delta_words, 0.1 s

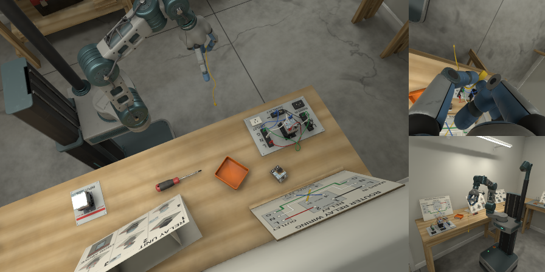R -54 802 672, 27 95 15, 96 -27 3, 1, tips 0 -9 157, -24 0 99, 0 10 155, -127 0 135. Base. Camera 1996, -7 92 38, 100 7 0

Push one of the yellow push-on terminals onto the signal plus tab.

R right 0 close 1t500510495i500500500m500489494r499500499 B506500500
